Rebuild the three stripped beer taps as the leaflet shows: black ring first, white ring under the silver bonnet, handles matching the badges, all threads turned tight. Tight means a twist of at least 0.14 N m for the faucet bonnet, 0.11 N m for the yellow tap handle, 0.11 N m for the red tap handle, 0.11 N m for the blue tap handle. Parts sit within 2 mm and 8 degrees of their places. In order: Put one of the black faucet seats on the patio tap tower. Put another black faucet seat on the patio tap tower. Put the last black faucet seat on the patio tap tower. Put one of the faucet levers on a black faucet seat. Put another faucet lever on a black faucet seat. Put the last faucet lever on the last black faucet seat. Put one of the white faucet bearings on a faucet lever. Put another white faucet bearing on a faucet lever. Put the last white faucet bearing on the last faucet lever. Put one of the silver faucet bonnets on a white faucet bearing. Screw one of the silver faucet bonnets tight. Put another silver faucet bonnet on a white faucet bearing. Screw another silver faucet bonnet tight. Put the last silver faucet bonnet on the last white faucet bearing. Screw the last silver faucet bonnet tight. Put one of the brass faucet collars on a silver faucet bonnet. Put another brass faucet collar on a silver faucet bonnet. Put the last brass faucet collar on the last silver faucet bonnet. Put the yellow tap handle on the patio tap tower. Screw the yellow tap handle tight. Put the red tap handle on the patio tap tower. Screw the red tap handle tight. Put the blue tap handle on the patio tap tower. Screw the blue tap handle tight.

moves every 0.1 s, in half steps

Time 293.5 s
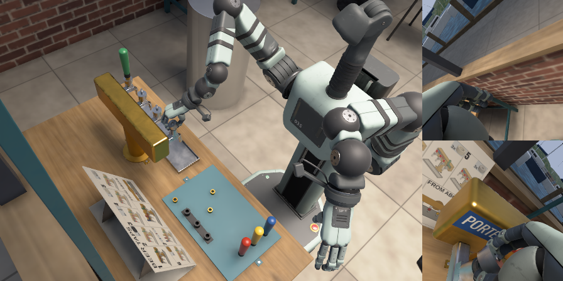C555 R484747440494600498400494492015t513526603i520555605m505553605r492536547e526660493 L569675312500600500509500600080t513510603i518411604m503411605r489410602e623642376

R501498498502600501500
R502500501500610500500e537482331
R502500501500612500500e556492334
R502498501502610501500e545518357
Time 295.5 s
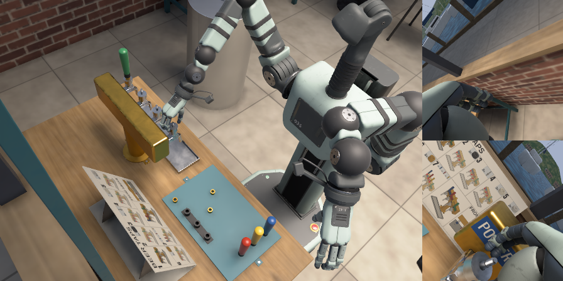C555 R484745440497600492434492425040t512513605i520566605m506565605r492534555e538654504 L569675312500600500509500600080t513510603i518411604m503411605r489410602e623642376

R501498498497402501500
R499500502497392501500
R499500502499386502500
R503502499500384500500m500499500
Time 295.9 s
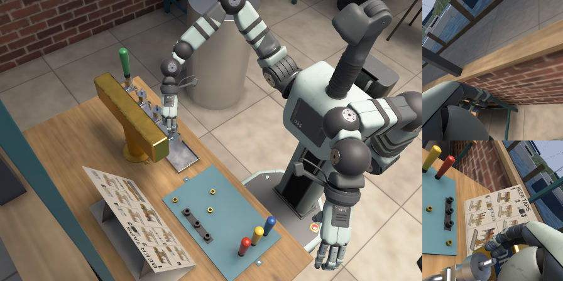C555 R483745440502599490508490401040t512513604i520566605m506565605r492534555e528663505 L569675312500600500509500600080t513510603i518411604m503411605r489410602e623642376

R506506496500392500500t500504500i500496500m500496500
R505510498500404500500t500507500i500492500m500492500
R504506500500438500500t500510500i500490500m500490500
R506502501500476500500t500499500i500495500m500495500
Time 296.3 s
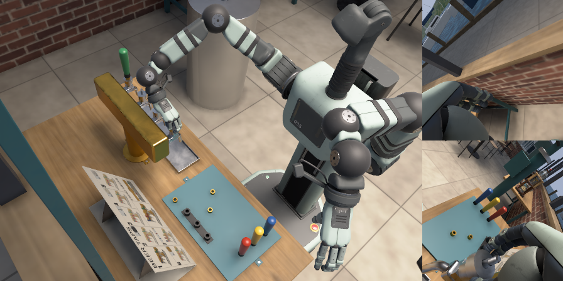C555 R483747440507599493568490428030t512517605i520560606m506559606r492534555e517671492 L569676311500600500509500600080t513510603i518411604m503411605r489410602e624642376

R506498501t500501500i500499500m500499500
R505498503500500500500t501508499i500497499m500498499r500500499
Rt501515497i500495499m499496498r500500497
R502500501500532500500t502516496i499494498m499494497
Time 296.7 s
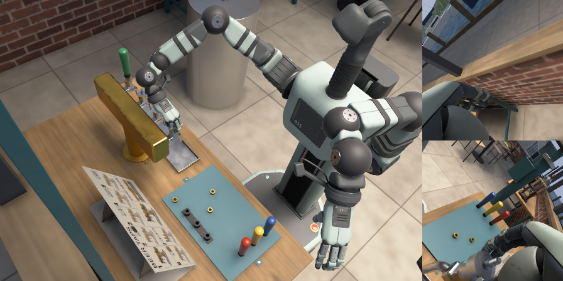C555 R483747440507599493570490429029t512517605i520559605m505558606r492534554e517671492 L569675312500600500509500600080t513510603i518411604m503411605r489410602e624642376

R504498502502574501500t502516496i499492498m500492497
R505496503502602501500r500500498
R506498501500612500500t502515497m500492498r500500498
R506498501500614500500r500500498
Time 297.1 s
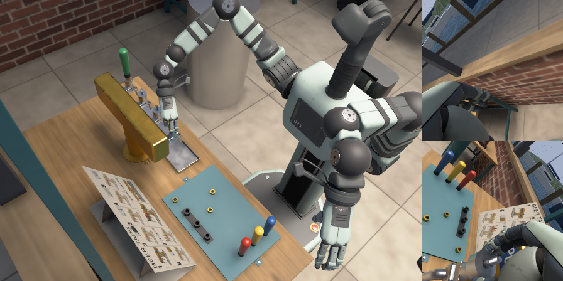C555 R483747440502600490509490401028t511518604i520559605m506558605r492534551e527663504 L569675312500600500509500600080t513510603i518411604m503411605r489410602e624642376

R505498498500616500500e551464523
R505498498500614500500t504515497r500500498
R504498500500608500500
R505498498502602501500e525452417
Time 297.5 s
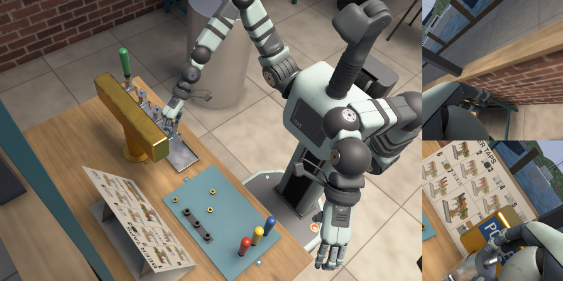C555 R483747440496600492432491427028t512518604i520559605m505558606r492534549e537654502 L569675312500600500509500600080t513510603i518411604m503411605r489410602e623642376

R505498498502596501500r500501499
R505498498500590500500
R504498497500592500500
R504500497500596500500
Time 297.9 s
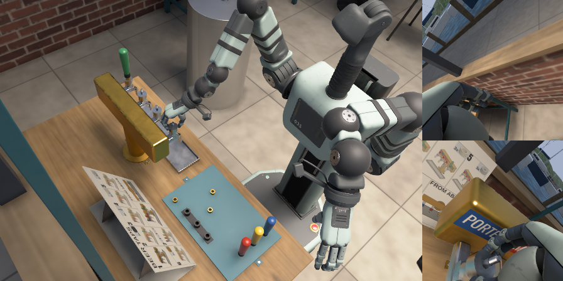C555 R484747440494600498401494489028t512518604i520559605m505558605r492535548e543646475 L569675312500600500509500600080t513510603i518411604m503411605r489410602e623642376

R504498497502602501500r500501499
R502498496502608501500e506534383
R502500496501612503500
R501500498499610502500
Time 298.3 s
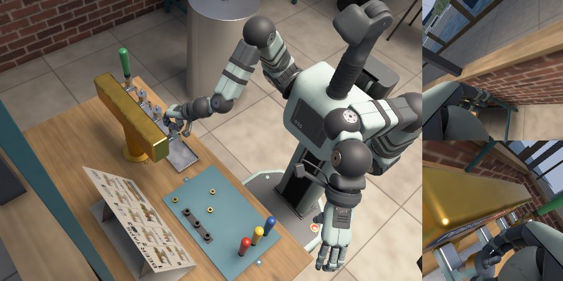C555 R484747440495600505423493564028t512518604i520559605m505558605r492536547e545652449 L569676311500600500509500600080t513510603i518411604m503411605r489410602e623642376

R501498498500584500500t502508499i499496500m500496499
R501500498500542500500t501500500i500501500m500499500
R503498499498504499500t501499500m500501500
R502496501498480499500
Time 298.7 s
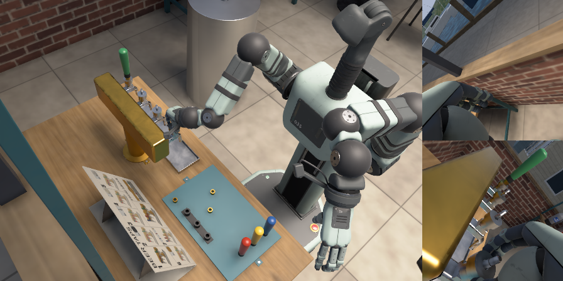C555 R484747440497600507451493587031t512516605i520560606m505559606r492536547e542657443 L569676311500600500509500600080t513510603i518411604m503411605r489410602e624642376

R502492501500456500500t501499500i500501500m500501500
R502488501500430500500t500499500i500501500
R502490501501410498500t500495500i500505500m500505500r500500501
R501494503501396498500t500496500m500507499r500499504
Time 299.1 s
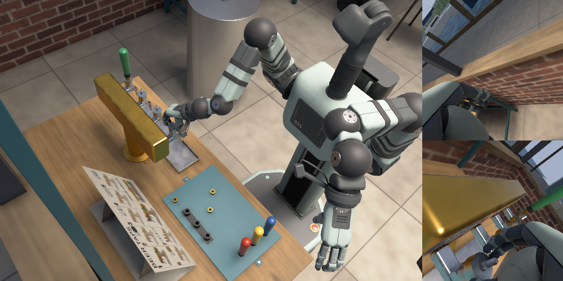C555 R484746439494600504416493554034t512515605i520562606m505561606r492536547e547650452 L569676311500600500509500600080t513510603i518411604m503411605r489410602e624642376

R501498503498390499500t500498500m500505499r500498505
R501500503497394501500r500498505e486480620
R501500503498398499500r500499504e493490597
R499500502500400500500m500499500r500500503e495498571
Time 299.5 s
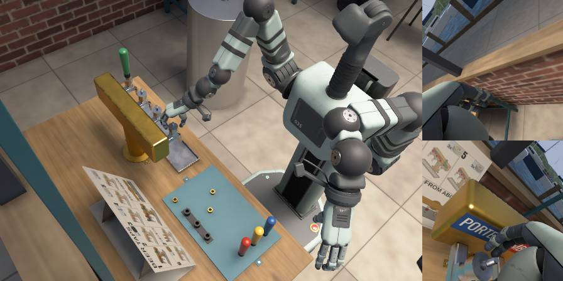C555 R484746440494600497403494477041t512513605i520566606m505566605r492533553e546645476 L569675312500600500509500600080t513510603i518411604m503411605r489410602e623642376

R500498500499400502500e484508548
R500496500499394502500e461522548
R498496499500386500500r500500501
R499498502498382499500
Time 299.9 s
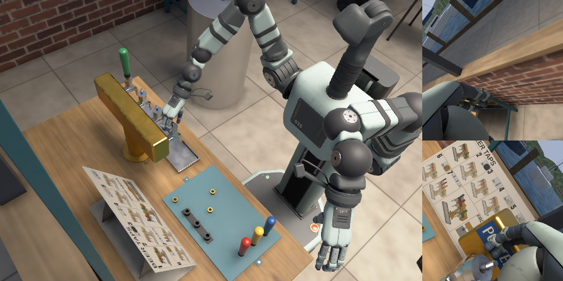C555 R484745439497600492449491414040t512513605i520566606m505565605r492534555e539649488 L569676311500600500509500600080t513510603i518411604m503411605r489410602e623642376

R501500503498382499500
R501502503499384502500
R503504499499386502500t500502500i500498500m500499500
R503506499500394500500t500505500i500495500m500495500
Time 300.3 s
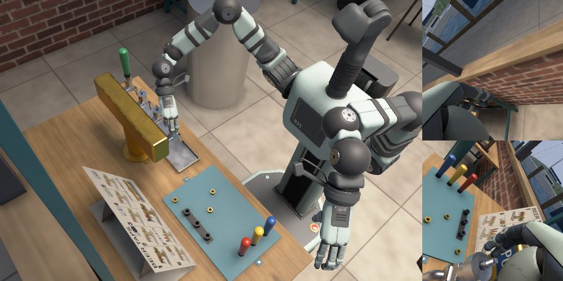C555 R484746440504599491534490406040t512513605i520565606m505565605r492534556e523662490 L569675312500600500509500600080t513510603i518411604m503411605r489410602e623642376

R504508500501410498500t500508500i500491500m500492500
R504506502500446500500t500511500i500494500m500490500
R504502502502480501500t500499500i500494500m500495500
Rt500502499i499497499m500499499
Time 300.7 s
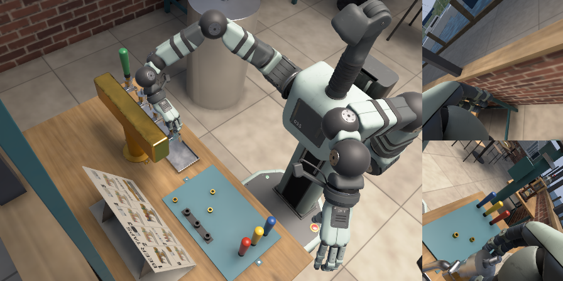C555 R483747440507600493571490430029t513517605i521560606m505559606r492534556e516671486 L569675312500600500509500600080t513510603i518411604m503411605r489410602e624642376

Rt500508498i499494498m500497498r500500499
R504500502500506500500t501515497i499493498m500495498r500500497
R504498502500540500500t501516496i499493498m500494498
R504498500500582500500i499492498
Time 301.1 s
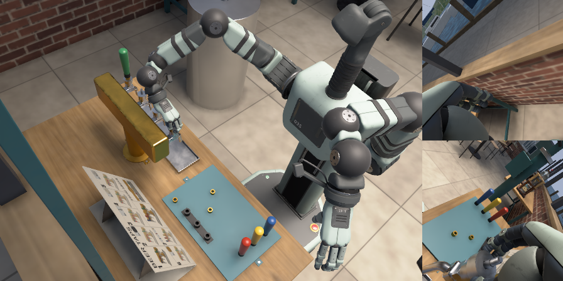C555 R483747440506600493562491422028t512518604i521559605m505558605r492534553e518669487 L569676312500600500509500600080t513510603i518411604m503411605r489410602e624642376

R504498500500606500500t502515497r500500498
R504498500500612500500r500500498
R504498500500614500500m500493498r500500498
R503498499502616501500
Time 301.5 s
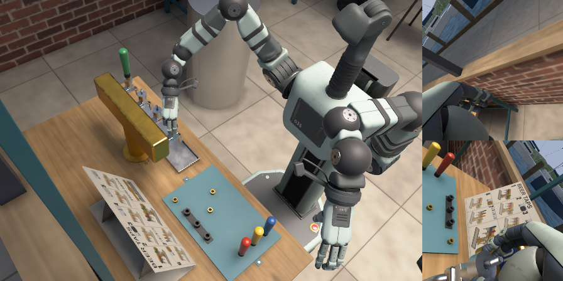C555 R484747440500600490484490402028t511518604i521558605m505559605r492534551e531655490 L569675312500600500509500600080t513510603i518411604m503411605r489410602e624642376

R503498499502614501500t504515497r500500498
R504498500500612500500
R504498500499602502500
R504498497501594503500r500501498
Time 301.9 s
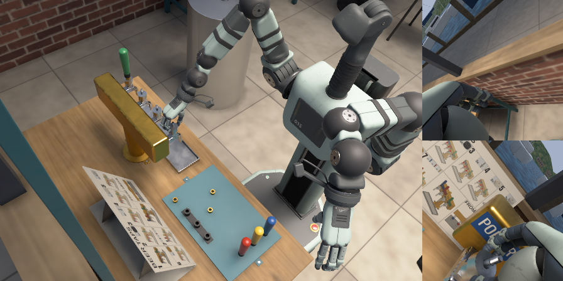C555 R484747440495600494416492446028t513519604i521559605m505559605r492534549e545645475 L569675312500600500509500600080t513510603i518411604m503411605r489410602e623642376

R504498497502590501500
R504498497500590500500e544514390
R503500499500592500500
R501500498500600500500r500501499e512532421
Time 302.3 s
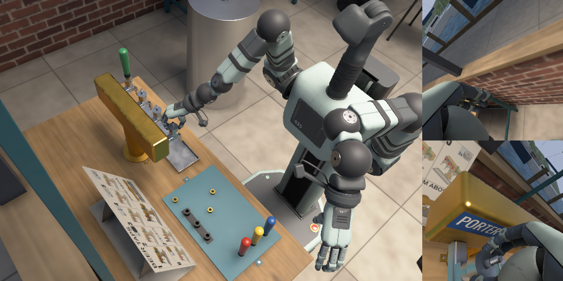C555 R484748440493600500401493511028t513519605i521559605m505559605r492535547e556647451 L569676311500600500509500600080t513510603i518411604m503411605r489410602e623642376

R501498498499610502500e474536448
R500498500499612502500
R500500500499608502500t502513497m500494498
R503498499500576500500t501506499i499497499m500498499
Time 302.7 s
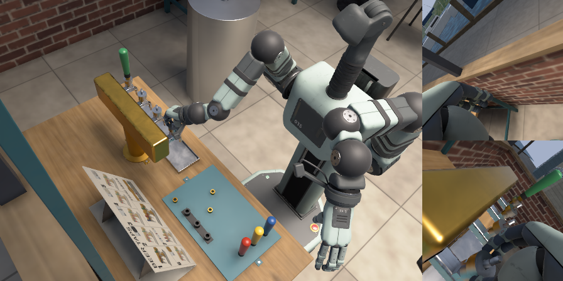C555 R484748440496600506440492580028t513518605i521559605m505558605r492536547e550656439 L569676311500600500509500600080t513510603i518411604m503411605r489410602e624642376

R502498501500534500500t500501500i500501500m500501500
R502498501500500500500t500499500
R502494501498476499500i500501500m500501500
R502490501498450499500t501499500i500501500
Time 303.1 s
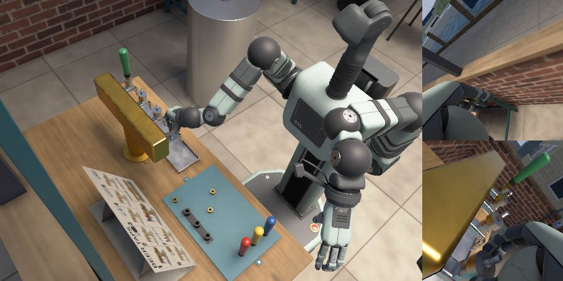C555 R484747440497600506446493584031t512517605i521561605m505561605r492536547e550656438 L569675311500600500509500600080t513510603i518411604m503411605r489410602e624642376

R501488503500426500500t500498500i500502500m500502500
R501492503500406500500t500495500i500505500m500505500r500499502e518456564
R501496503498392499500t500496500r500499504
R501498503498392499500t500498500i499503500r500499505
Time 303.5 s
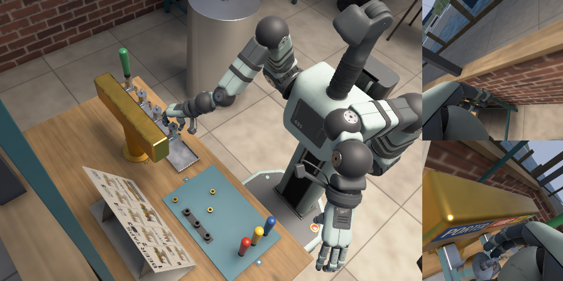C555 R484746439494600502405494531039t513513605i521565605m505565606r492535548e553647452 L569676311500600500509500600080t513510603i518411604m503411605r489410602e623642376

R500500504500396500500r500499505e481476593
R501500503500398500500i499500500r500499505e483488572
R500498500497400501500e472500553
R500498500497398501500e455514538
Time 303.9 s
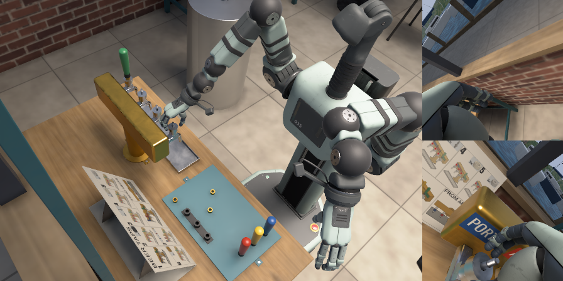C555 R484746439494600495411493456041t513513605i520566605m505566606r492534555e549644469 L569675312500600500509500600080t513510603i518411604m503411605r489410602e623642376

R499498502500392500500e433526550
R499498502500386500500
R498498504500384500500
R501500503499382502500
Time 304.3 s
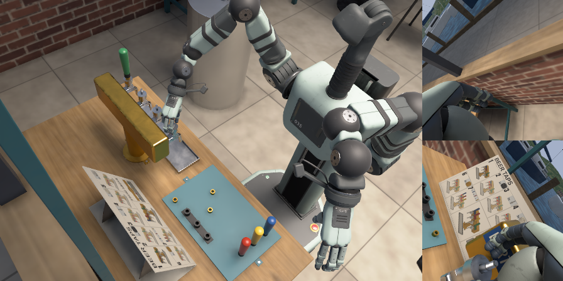C555 R484745440499600491473491404040t513513605i520566605m505566606r492534555e535651481 L569675312500600500509500600080t513510603i518411604m503411605r489410602e623642376

R502502501500382500500
R503506499500386500500t500503500i500498500m500497500
R503508499500398500500t500506500i500494500m500494500
R504508502500416500500t500509500i500491500m500491500
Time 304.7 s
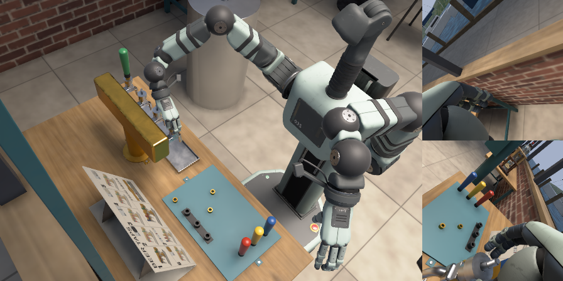C555 R484747440505600492554490417036t513515605i520564605m505563606r492534555e518667483 L569675312500600500509500600080t513510603i518411604m503411605r489410602e624642376

R504504502500454500500t500500499i500490500m500494500
R504500500500486500500t500498500i500495500m500494500
Rt500506499i500498499m500498499
Rt500514498i499497499m500497498r500501498
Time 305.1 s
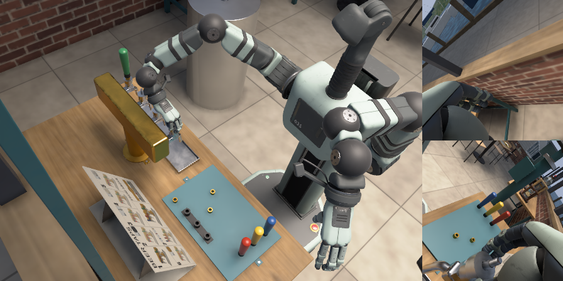C555 R484747440506600493571491430031t513515605i520558606m505558606r492534555e515673483 L569675312500600500509500600080t513510603i518411604m503411605r489410602e624642376

R504500502501510498500t501519496i499495498m500495497r500500497
R504498500501548498500
R504498500502588501500i499493498m500493498r500500498e552430503
R506498501501608503500r500500498
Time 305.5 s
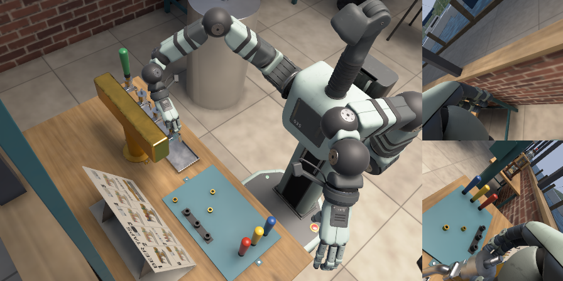C555 R484747440505600492542490410028t513518604i520559605m505559605r492534552e521664483 L568675312500600500509500600080t513510603i518411604m503411605r489410602e624642376

R504498500501614503500r500500498
R503498499500614500500
R503498499500614500500t503515497r500500498
R503498499500614500500
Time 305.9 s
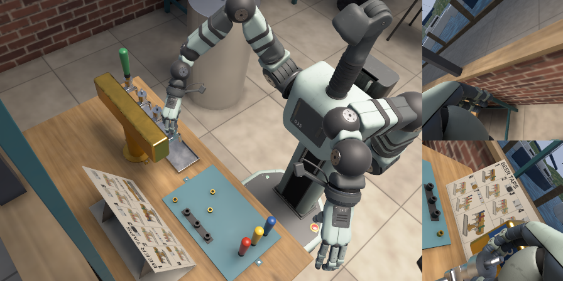C555 R484747440498600491459491409028t512518604i520559605m505559605r492534550e536650480 L569675312500600500509500600080t513510603i518411604m503411605r489410602e623642376

R503498499502610501500
R503498499501600503500t503515497r500501498
R503498499499592502500
R503500499500592500500e555506409
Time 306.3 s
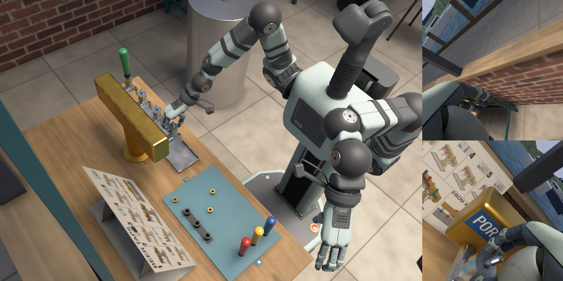C555 R484748440494600496407493463028t513518605i520559605m505559605r492535548e552645458 L569676311500600500509500600080t513510603i518411604m503411605r489410602e623642376

R503500499500596500500e532512438
R502498501499602502500m500492497r500501499e512520444
R500498500500608500500e487530449
R501498498500614500500e470540448
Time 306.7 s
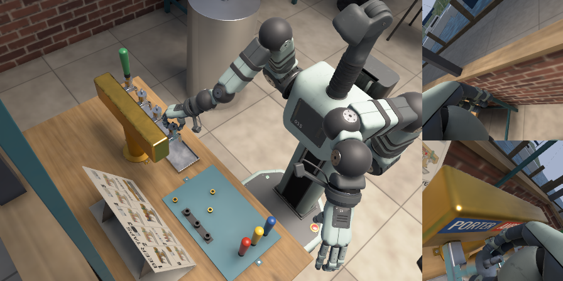C555 R484748440494600503407494537028t513518605i520559605m506559605r492536547e555649446 L569675311500600500509500600080t513510603i518411604m503411605r489410602e623642376

R500498500499612502500
R500498500501598503500t501511498i499494499m500494498
R502498501500560500500t501503500i500499500m500498500
R502498501500520500500t501500500i500501500m500501500
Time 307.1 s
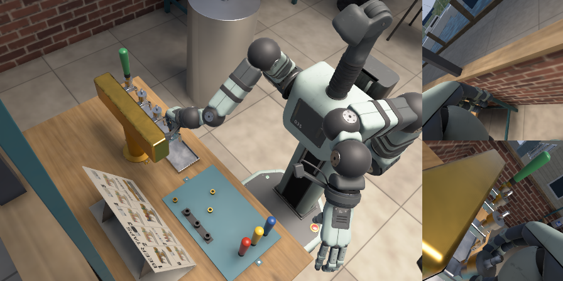C555 R484748439497600507452493587029t513518605i520560605m506560606r492536547e549658437 L569676311500600500509500600080t513510603i518411604m503411605r489410602e624642376

R503496504500488500500t501499500
R501492503500464500500t501499500i500501500
R501488503500440500500t500499500i500501500m500501500
R501488503500418500500t500497500i500503500m500503500
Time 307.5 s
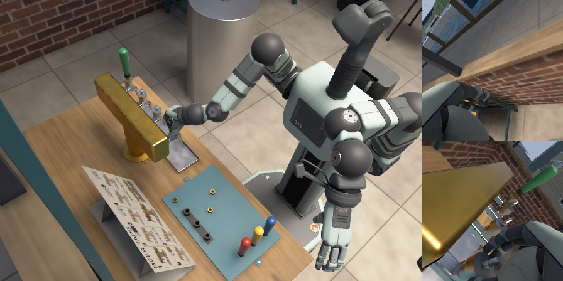C555 R484747440496600506437493578032t514516605i520561605m506561605r492536547e552654440 L569675311500600500509500600080t513510603i518411604m503411605r489410602e624642376

R501494503498400499500t499496500i500505500m500505500r500499503
R503498504498392499500i500503500r500499504
R501500503498392499500t499499500i500502500r500499504e481468602
R499500502498396499500r500499505e478480587
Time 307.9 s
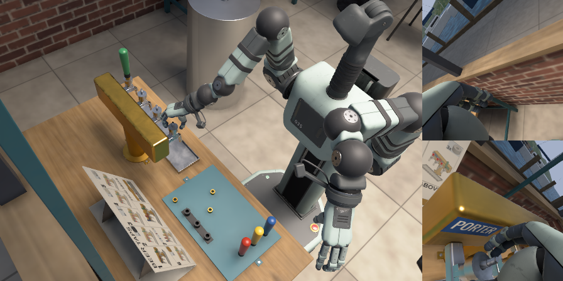C555 R484746439494600500400494503040t513513605i520565605m506566605r492535550e553645458 L569675311500600500509500600080t513510603i518411604m503411605r489410602e623642376

R499500502497400501500r500499505e476492564
R499498502499400502500e462506546
R500496500499396502500e444518542
R500496500500390500500
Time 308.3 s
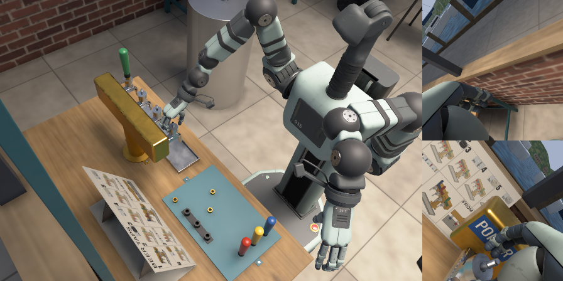C555 R484745439495600493426492433040t513513605i520566605m506566605r492534555e546645470 L569675311500600500509500600080t513510603i518411604m503411605r489410602e623642376

R499498502500384500500e417542566
R498500504498382499500
R501502503500382500500
R502504501500384500500
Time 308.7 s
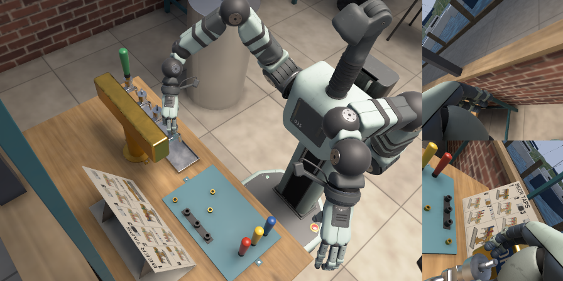C555 R484745440502600491505491401040t513513605i520566605m506566605r492534555e528656481 L569675312500600500509500600080t513510603i518411604m503411605r489410602e623642376

R503506499500390500500t500504500i500496500m500496500
R504508500500402500500t500508500i500493500m500493500
R504506502500430500500t500511500i500490500m500490500
R504502502500468500500t500500499i500495500m500494500
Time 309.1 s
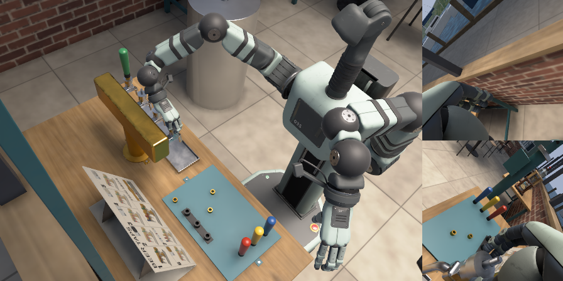C555 R483747441507600493568491428030t513517605i520560606m506560606r492534555e515672482 L569676312500600500509500600080t513510603i518411604m503411605r489410602e624642376

Rt500502499i500498499m500499499
Rt500508498i499496499m500497498
Rt501515497i499494499m500495498r500500498
R504500500500524500500t502523494i499490498m499491497
